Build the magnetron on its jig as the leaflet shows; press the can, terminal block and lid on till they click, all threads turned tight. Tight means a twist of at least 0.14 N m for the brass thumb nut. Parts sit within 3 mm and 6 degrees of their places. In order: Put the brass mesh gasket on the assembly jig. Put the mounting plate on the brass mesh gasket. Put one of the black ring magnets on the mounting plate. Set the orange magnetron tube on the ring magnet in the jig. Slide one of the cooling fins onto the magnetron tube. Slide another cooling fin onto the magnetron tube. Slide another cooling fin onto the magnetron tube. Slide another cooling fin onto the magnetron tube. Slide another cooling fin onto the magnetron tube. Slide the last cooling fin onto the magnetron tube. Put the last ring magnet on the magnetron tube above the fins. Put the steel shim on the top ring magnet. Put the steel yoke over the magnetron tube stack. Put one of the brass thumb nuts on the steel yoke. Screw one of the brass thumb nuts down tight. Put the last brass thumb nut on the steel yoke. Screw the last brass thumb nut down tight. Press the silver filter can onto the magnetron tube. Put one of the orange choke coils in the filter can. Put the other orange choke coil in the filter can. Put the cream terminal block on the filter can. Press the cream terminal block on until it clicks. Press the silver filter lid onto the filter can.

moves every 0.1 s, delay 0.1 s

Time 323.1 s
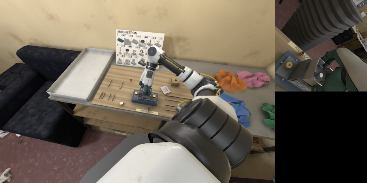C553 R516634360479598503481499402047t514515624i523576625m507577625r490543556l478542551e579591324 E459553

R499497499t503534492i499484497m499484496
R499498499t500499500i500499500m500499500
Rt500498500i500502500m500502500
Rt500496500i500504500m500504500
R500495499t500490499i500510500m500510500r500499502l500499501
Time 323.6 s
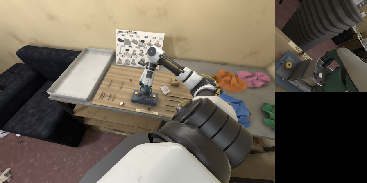C553 R516634360479598504481500402052t515511624i523578625m507579625r490543556l478542551e578592324 E459553

R500494499t500481499i500521500m500520500r500500504l501497503
R500489499t500487499i500514500m500514500r500499505l501498505
R499484500500501500500t501495500i500506500m500506500r500499503
R497480503500505499500r500497504l500500502
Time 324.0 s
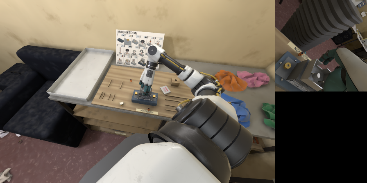C553 R517631360479598504481500402085t514496624i524596625m507596625r490542560l479539554e580589325 E459553

R494478507500510499500t500503501r500498503l500501503
R492480509500513499500r500498503
R492482510499514498500r500500502l500500503
R493485509499513499500r500500502
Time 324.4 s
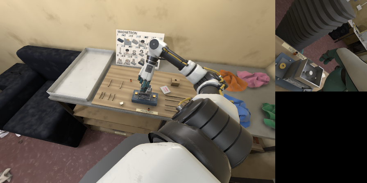C553 R515623363481598506468500405081t515499624i524595626m507594625r490539564l478540558e580584328 E459553

R494488507500511499500
R495491505500508499500
R496493504500505499500l501500501
R497495502500503500500
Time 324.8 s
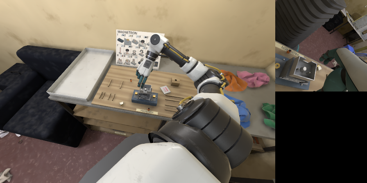C553 R513619366484598508455500411080t515499625i524595626m507594625r490540566l478539559e580583329 E459553

hold
hold
R500499499
hold
hold
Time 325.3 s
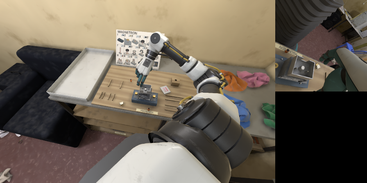C553 R512619367484598508453500412080t515499625i524595626m507594625r490540566l479540560e580583329 E459553

Rt500497500i498503500m499486497
Rt500493499i495507499m498461481
Rt501490499i493510499m499454463
Rt501491498i494508498m501467457
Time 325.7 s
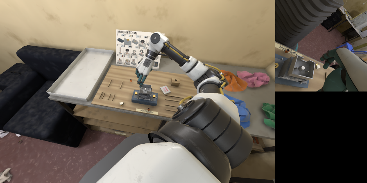C553 R513619367484598508453500412072t515493624i519601625m505558608r490540566l479540560e580583329 E459553

Rt500495499m501486471
hold
Ri499500500m500498493
hold
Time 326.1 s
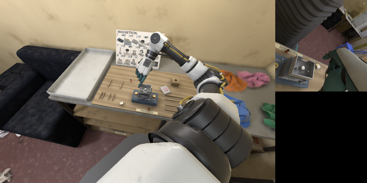C553 R513619367484598508453500412072t515488623i516606623m506544578r490540566l479540560e580583329 E459553

hold
Rm500500499
R499499499t500510502i500490502
R497501502500504499500t500517502i500482502
R495504506500509499500
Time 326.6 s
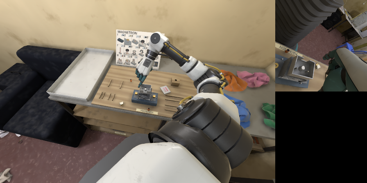C553 R512619367484598508453500412064t515492624i515600625m506543574r490540566l479540560e580583329 E459553

R492507510499514499500t500511500i500488500
R491509512499517499500t500508500i500489500
R489510514499519499500t500510500i500489500
R489511515499519498500t500510500i500489500
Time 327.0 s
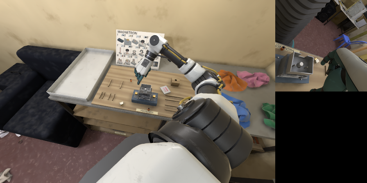C553 R510622372487599510437500423040t515508625i515582626m506543575r490540566l479540560e578587328 E459553

R489511515499519498500t500509500i500488500
R489511514499520498500t500509500i500495500
R489511514499520499500t500509500i500494500
R489511514498520499500t500503499i500493499
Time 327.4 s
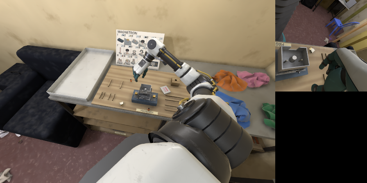C553 R506627378493599510418500442023t515519625i515571626m506543574r490540566l479540560e573593327 E459553

R489510515498520499500t502521494i503473492m500500498r500501498l500500498
R490510516499520499500t501508498i501492498m500500499r500501500l500499500
R490511515499520499500t502524493i503482493m500500497r500501498l500500498
R489511515499519500500t499493503i498515504m500500501r500500501l500500501
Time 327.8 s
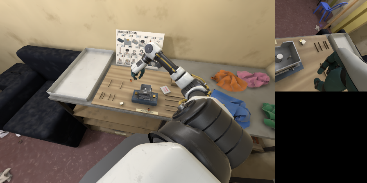C553 R502632384497600509406500467000t516534622i517554622m506543573r490540565l479539559e568598326 E459553

R489511515499519500500t499491503i498513504
R490510515499520499500
R490511515498520499500
R490511515498520500500
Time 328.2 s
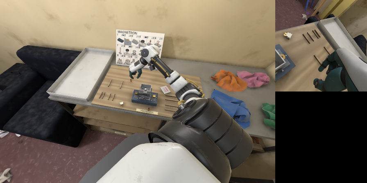C553 R498637391500600507400500494013t515527624i515566626m506543574r490540566l478539559e561604325 E459553

R490511514498519500500
R490510515499520500500
R490511515499520500500
R490511515499520501500
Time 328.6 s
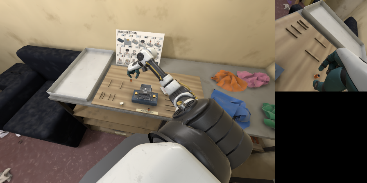C553 R495642397501600503402500521014t515526625i515567626m506543574r490540566l478539560e554608323 E459553

R490510514499519501500
R491509513499518500500
R492508511499515500500
R493507509499512500500
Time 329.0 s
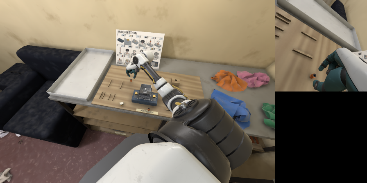C553 R491647403501600501411500545014t515526625i515567626m506543574r490540566l478539560e546611322 E459553

R496510505500508500500
R498511502500505500500
R500507499
R500502499
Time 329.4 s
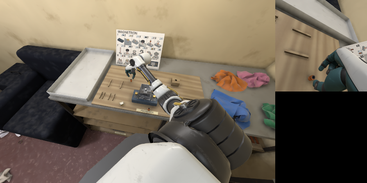C553 R490651405500600499416501554014t515526625i515567626m506543574r490540566l478539560e543612322 E459553

hold
hold
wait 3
R500497498
hold
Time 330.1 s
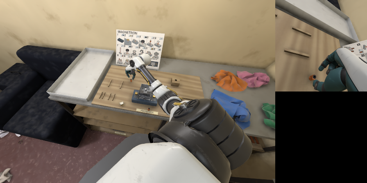C553 R490652405500600500416500554014t515526625i515567626m506543574r490540566l478539560e543613322 E459553

hold
hold
R500506498
R500513498501500501500
R500515498
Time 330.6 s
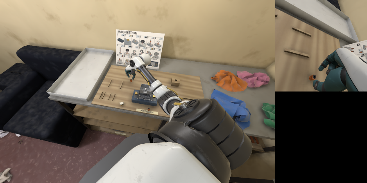C553 R490653405500600500416500554014t515526625i515567626m506543574r490540566l478539560e543613321 E459553

R500510499
R500505499
hold
hold
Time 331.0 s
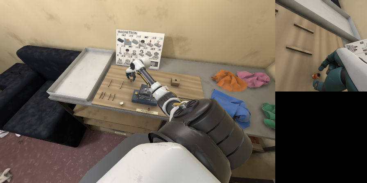C553 R490658405499600500416499554014t515526625i515567626m506543574r490540566l478539560e542614320 E459553

R500498498
hold
Rt500506500i500494500
hold
Rt500506500i500494500
Rt500505500i501493500
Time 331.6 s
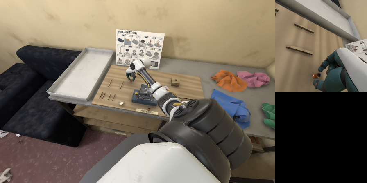C553 R490658405499600500416499554007t515531625i515562626m506543574r490540566l478539560e542614320 E459553

Rt500505500i501494500
Rt500505500i501493500
Rt500503499i500496499
Rt500507497i501492496m500500498r500500498l501500499
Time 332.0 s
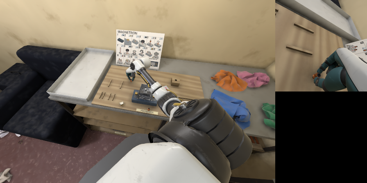C553 R490657405499600501416499554002t515534625i516558627m506543574r490540566l478539560e542614320 E459553

Rt501512496i502488495m500500497r500500497l501500497
Rt501513496m500500497
R500497499m500500497r500500497
R500495499m500500497r500500497l501500498
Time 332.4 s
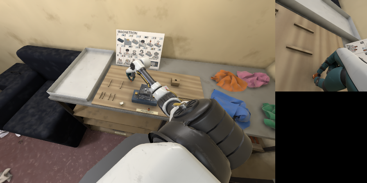C553 R490658405499600500416499554001t515534624i516557626m506543571r490540563l479539557e542614320 E459553

R500489499i502488496m500500497l501500498
R500482498m500500497r500500497l500500498
R501473498500504500500m500500497l500500498
R505464498500510500500
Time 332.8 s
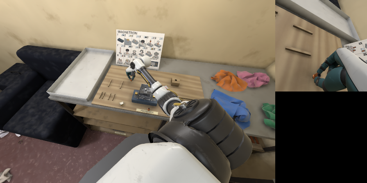C553 R490653405499600501416499554001t515534624i516557626m506544568r490540560l479540555e544613321 E459553

R507458499500515500500t502512496m500500497r500501497l500501498
R509453499500519500500
R509453499500521500500
R509453498500521500500m500501498r500501499l500501499
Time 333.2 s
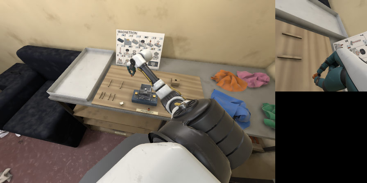C553 R493637405499600501430499571001t515535624i516557626m506544565r490541557l479540552e548611322 E459553

R508458498500518500500
R507464499500515500500
R505471499500512499500r499501499l500501499
R504479499500509499500
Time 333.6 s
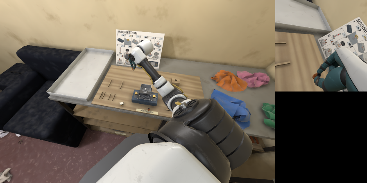C553 R496622405499600501449499586001t515535624i516557626m506545563r490542557l478541552e548609324 E459553

R502486498500506500500
hold
hold
hold
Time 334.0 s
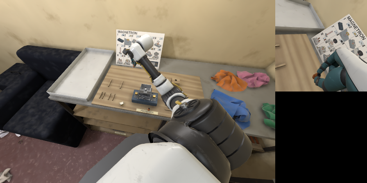C553 R497618405500600501455499589001t515535624i516557626m506545563r490542556l478542551e548609325 E459553

R499498499
hold
B497502499
B488507495
B476515491
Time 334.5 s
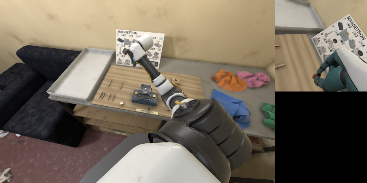C553 R497618405500600501455499589001t515535624i516557626m506545563r490542556l478542551e548609323 E459553

B465523486
B457528483
B452530481
B451530481
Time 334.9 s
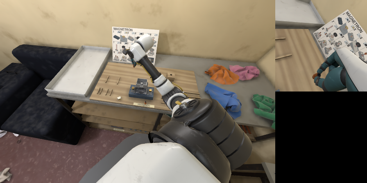C553 R497617403500600501455499589001t515535624i516557626m506545563r490542556l478542551e550609320 E459553

B456528483
B464523486
B475516490
B487508494
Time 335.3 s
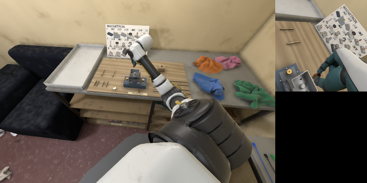C553 R497617406499600501455498589001t515535624i516557626m506545563r490542556l478542551e547609326 E459553

hold
hold
hold
hold
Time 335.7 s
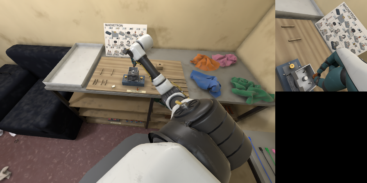C553 R497618406499600501455499589001t515535624i516557626m506545563r490542556l478542551e548608325 E459553

hold
hold
hold
hold
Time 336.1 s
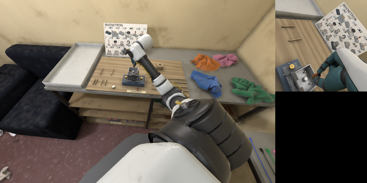C553 R497617405500600501455499589001t515535624i516557626m506545563r490542556l478542551e547609325 E459553

R500499500500501500500
R502501500500504500500
R503502499500508500500
R505504498500511500500
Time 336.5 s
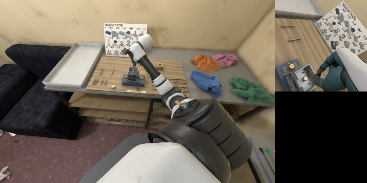C553 R498618405500600501458499591001t515535624i516557626m506545563r490542556l478542551e547609324 E459553

R506506498500513500500
R506507499500513499500
R505506500500512499500
R503508499500508500500
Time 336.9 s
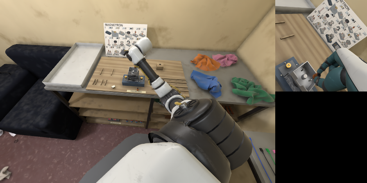C553 R500621405500600501474499597001t515535624i516557626m506545563r490542556l478542551e545612322 E459553

R502510499500504500500
R501507498
hold
hold
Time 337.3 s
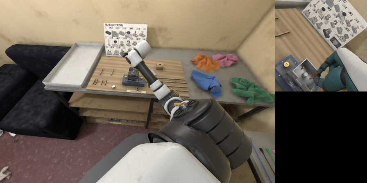C553 R501625405500600500480500598001t515535624i516557626m506545563r490542556l478542551e545613321 E459553

R499498499
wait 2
R499499498501500500500
hold
R499499497501500501500
